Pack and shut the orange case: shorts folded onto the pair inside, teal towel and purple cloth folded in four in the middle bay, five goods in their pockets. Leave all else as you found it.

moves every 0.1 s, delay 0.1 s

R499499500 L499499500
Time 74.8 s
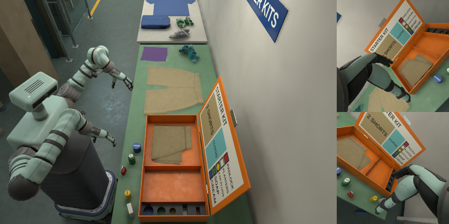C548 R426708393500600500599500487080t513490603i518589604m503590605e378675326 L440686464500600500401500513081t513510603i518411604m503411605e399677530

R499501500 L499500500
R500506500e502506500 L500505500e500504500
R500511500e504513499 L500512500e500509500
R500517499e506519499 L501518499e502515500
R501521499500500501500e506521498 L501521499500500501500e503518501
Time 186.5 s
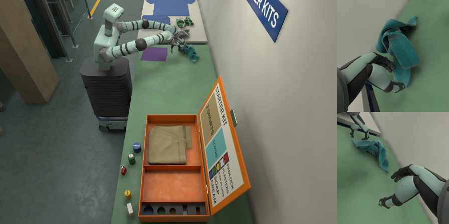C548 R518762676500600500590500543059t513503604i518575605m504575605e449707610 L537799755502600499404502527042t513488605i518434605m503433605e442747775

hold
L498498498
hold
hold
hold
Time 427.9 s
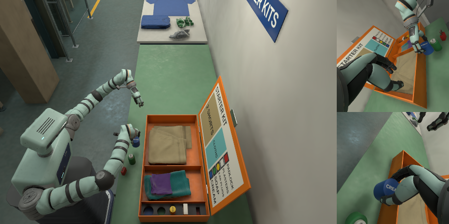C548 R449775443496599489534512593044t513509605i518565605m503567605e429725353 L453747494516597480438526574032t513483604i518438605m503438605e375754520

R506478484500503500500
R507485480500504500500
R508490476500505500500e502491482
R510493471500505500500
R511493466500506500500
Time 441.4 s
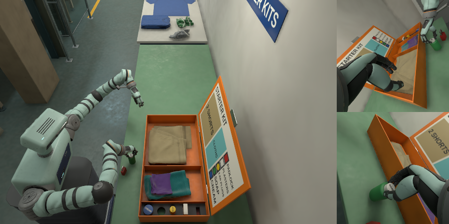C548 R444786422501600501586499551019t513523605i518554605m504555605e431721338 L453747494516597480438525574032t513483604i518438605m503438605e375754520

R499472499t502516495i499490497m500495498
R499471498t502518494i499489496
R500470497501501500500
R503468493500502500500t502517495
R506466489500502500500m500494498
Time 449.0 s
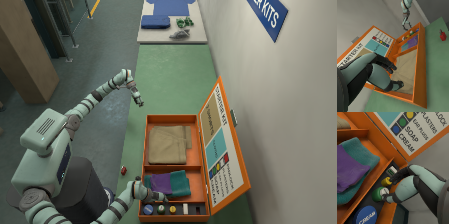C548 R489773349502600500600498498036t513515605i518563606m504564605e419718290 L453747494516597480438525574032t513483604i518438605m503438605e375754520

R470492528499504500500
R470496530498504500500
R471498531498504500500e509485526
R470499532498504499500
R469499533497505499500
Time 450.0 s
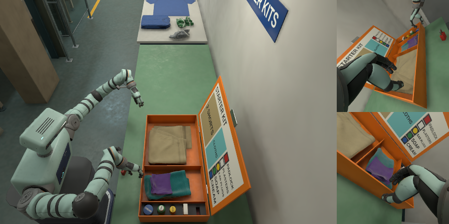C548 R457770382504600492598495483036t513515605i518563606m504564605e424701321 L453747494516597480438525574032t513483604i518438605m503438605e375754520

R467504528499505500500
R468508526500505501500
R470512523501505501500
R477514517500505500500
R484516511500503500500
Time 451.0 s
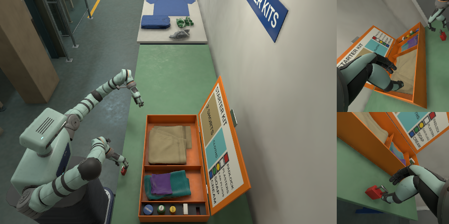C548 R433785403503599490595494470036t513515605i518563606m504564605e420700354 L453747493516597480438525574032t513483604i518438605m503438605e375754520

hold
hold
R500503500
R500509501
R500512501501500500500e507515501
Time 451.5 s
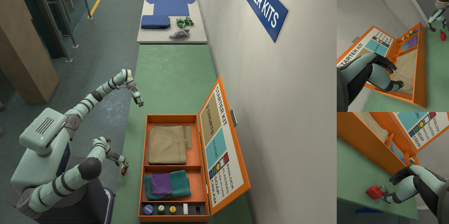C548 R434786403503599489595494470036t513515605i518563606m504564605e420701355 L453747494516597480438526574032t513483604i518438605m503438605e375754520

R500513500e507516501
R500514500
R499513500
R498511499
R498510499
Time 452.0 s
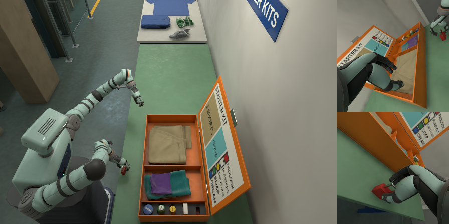C548 R434794404503599490595494469036t513515605i518563606m504564605e422707357 L453747493516597480438526574032t513483604i518438605m503438605e376754520

R499505499
hold
R499499499
hold
hold
hold
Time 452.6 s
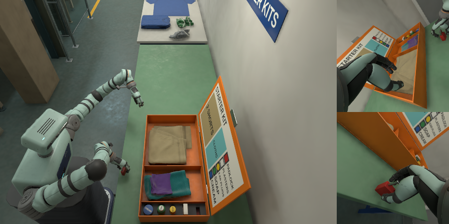C548 R434797404503599490595494469036t513515605i518563606m504564605e423709358 L453747494516597480438526574032t513483604i518438605m503438605e376754520

Rt500506500i500494500m500495500
hold
Rt500506500i500493500m500495500
Rt500506500i500493500m500495500
Rt500506500i500493500m500495500
Ri500493500m500495500
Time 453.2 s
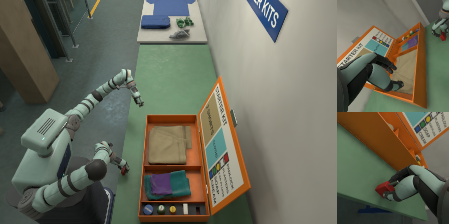C548 R434797404503599490595494469023t513521605i518556606m504558605e423709358 L453747494516597480438526574032t513483604i518438605m503438605e376754520

Rt500506500i500493500m500494500
Rt500501499i500498499m500494499
Rm500494500
Rt501508498i500493498m500499499
Rt501517496i499488497m500498499
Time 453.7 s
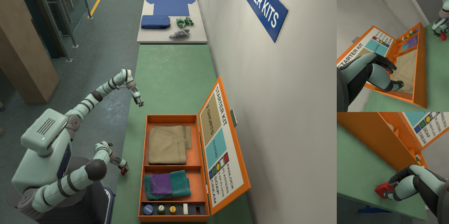C548 R434797404503599490595494469015t513523605i518551606m504551606e423709358 L453747494516597480438526574032t513483604i518438605m503438605e376754520

Rt502524492i499484495m500496497
Rt502525491i499484494m500494497
Rt503523491
Ri498484493m500493497
Rt503523492
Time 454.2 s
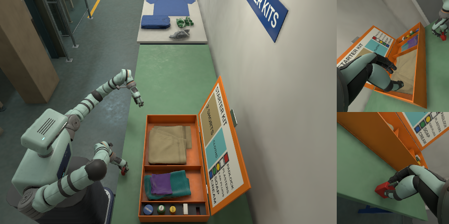C548 R434797404503599490595494469012t512525605i520550606m504552605e423709358 L453747494516597480438526574032t513483604i518438605m503438605e376754520

hold
hold
R499488499
R500478499500499500500
R499474499
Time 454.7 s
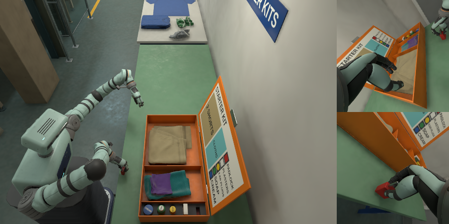C548 R434794404503599490595494470012t512525605i518550606m503552605e423708357 L453747494516597480438526574032t513483604i518438605m503438605e376754520

R499473498
R502471497
R505471496500499500500e499489486
R510470493500498500500
R515469490500497500500
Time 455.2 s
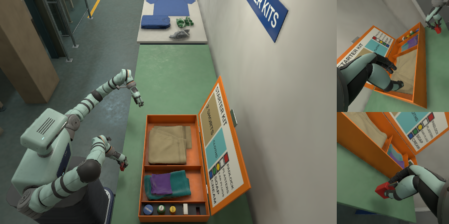C548 R436779403503599490596494471012t512525605i518550606m503552605e420699351 L453747494516597480438526574032t513483604i518438605m503438605e376754520

R518473487500497500500
R521478485500498500500
R522485483500498500500
R522491481500497499500
R523493478500497499500
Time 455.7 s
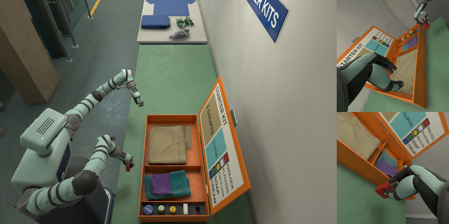C548 R447768395503600491597495476012t512525605i518550606m503552605e421695337 L453747494516597480438526574032t513483604i518438605m503438605e375754520

R525494475
R527495472500498500500
R528495471500497500500e505517468
R529496471499497499500t505523491
R529497472500497499500
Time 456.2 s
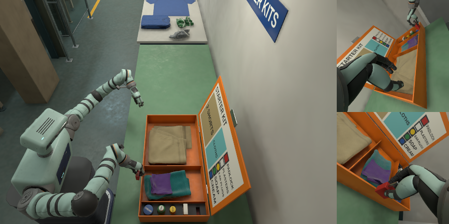C548 R461766382504600491598495481012t512525605i518550606m503552605e424701320 L453747494516597480438526574032t513483604i518438605m503438605e375754520

R529497473
R528498474500498499500
R528498475
R528499476500498500500
R527499477
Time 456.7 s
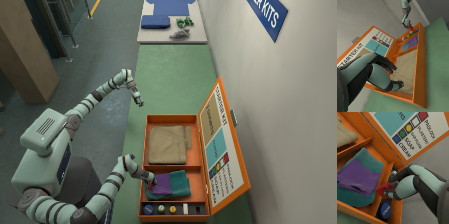C548 R480765367504599491599494485012t513526605i518550606m503551605e424708307 L453747494516597480438526574032t513483604i518438605m503438605e375754520

R527499477500499499500
R526499478500499499500t502523492i499483493
R525499479500498499500
R525499479
R524499480500499500500
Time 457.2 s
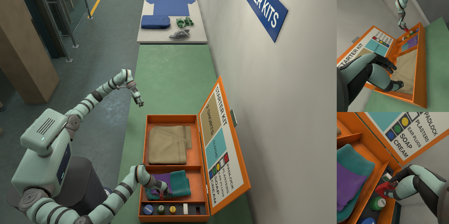C548 R496766355505599491599494488012t513525605i517550606m503551605e424715302 L453747494516597480438526574032t513483604i518438605m503438605e375754520

R523500481
R522500482500499499500
R521500484
R520500485500499499500
R518501485
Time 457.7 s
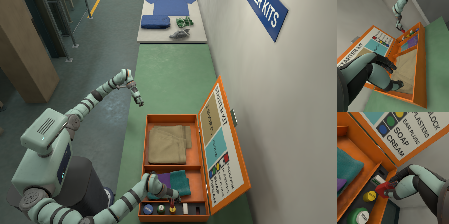C548 R509767346504599491599495490012t513526605i517550606m503551605e426720303 L453747493516597480438526574032t513483604i518438605m503438605e375754520

R516500487501499499500
R509499492
hold
hold
hold
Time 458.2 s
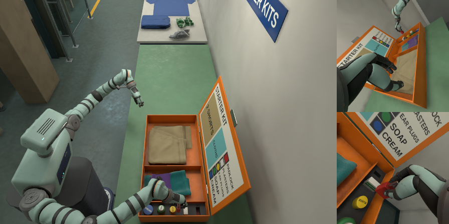C548 R515767341505600492599494491012t513525605i517550606m503551605e427723304 L453747493516597480438526574032t513483604i518438605m503438605e375754520

hold
B501500500
B509502500
R499499499 B522504500
B534506500
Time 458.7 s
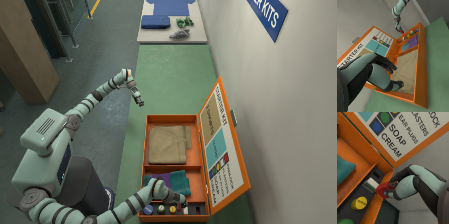C548 R516767341506599492599493491012t513525605i517550606m503551605e429723305 L454746494517597480438526574032t513483604i518438605m503438605e377754520

B541507500
B540507500
B532506500
Rt502523491 B518504500
hold
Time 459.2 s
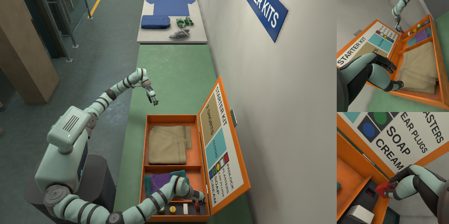C548 R539769346505600491599495491012t513526605i517550606m503551605e448723308 L477748498515597480438525574032t513483604i518438605m503438605e396754524

hold
hold
hold
hold
hold
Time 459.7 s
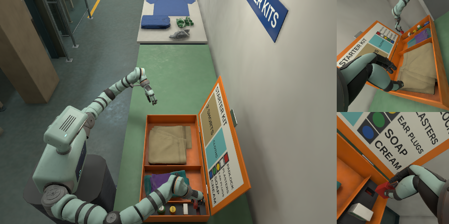C548 R537767346505600492599494491012t512526605i517550606m503551605e450723309 L475747498516597480438525574032t513483604i518438605m503438605e398754524

hold
hold
hold
hold
R502505499
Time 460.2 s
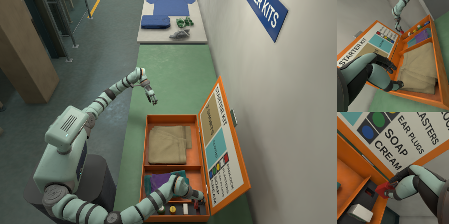C548 R537767346505599492599494491012t512526605i517550606m503551605e450723308 L475747498516597480438526574032t513483604i518438605m503438605e398754524

R503511498
R503514497
R503515497
R504516497
R504518498
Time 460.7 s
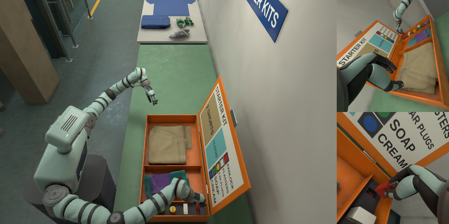C548 R540775345505600492599494491012t512526605i517550606m503551605e451727310 L476747498516597480438526574032t513483604i518438605m503438605e398754524

R503518498
R502517498
R501514498
R499512500
R499506499
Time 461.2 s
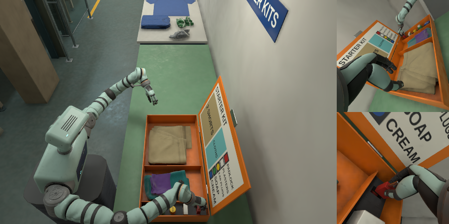C548 R542785344505600492599494491012t512526605i517550606m503551605e452733312 L476747498516597480438526574032t513483604i518438605m503438605e398754524

R499500499
hold
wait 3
R498498498t501522491m500494497
hold
hold
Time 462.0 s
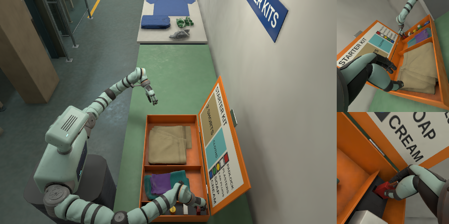C548 R542786344505599491599494491012t512526605i517550606m503551605e452734312 L476747498516597480438526574032t513483604i518438605m503438605e398754524

hold
R498498500500499500500
R498499501500498499500
R498499500500497498500
R498500500500496498500
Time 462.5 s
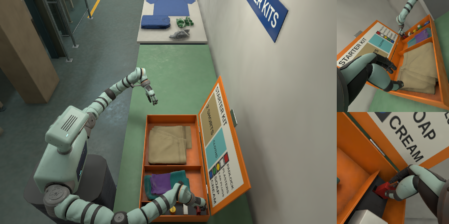C548 R542786345506599491599493492012t510526604i517550606m503552605e452734311 L476747498516597480438526574032t513483604i518438605m503438605e398754524

R498501500t504522492
R499501499500499499500
R499502499
R498503499
R498503499
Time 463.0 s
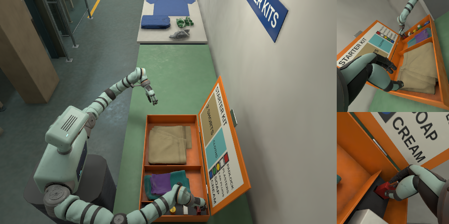C548 R542788345509599492600491496012t511526604i517550606m503552605e452735310 L476747498516597480438526574032t513483604i518438605m503438605e398754524

R498503499
R499498499
hold
hold
hold
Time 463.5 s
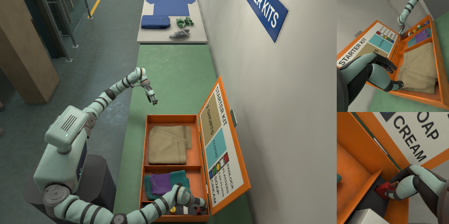C548 R542788345509599492600491496012t511526604i517550606m503552605e452735310 L476747498516597480438525574032t513483604i518438605m503438605e398754524

hold
hold
hold
R499498500
R500498501
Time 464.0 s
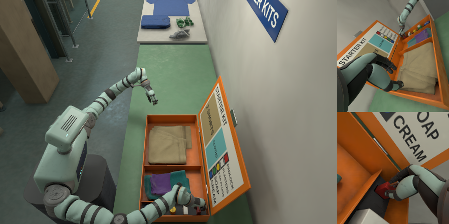C548 R542788345509599492600491496012t511526604i517550606m503552605e452735310 L475747498516597480438526574032t513483604i518438605m503438605e398754524

R499499501
R498501500
R498503499
R499503499
R499502499
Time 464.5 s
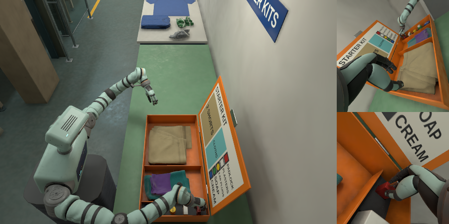C548 R542790345509599492600491496012t511526604i517550606m503552605e452736311 L476747498516597480438526574032t513483604i518438605m503438605e398754524

R498502499
R498503499
R498503499
R498503499t505522492
R498502499
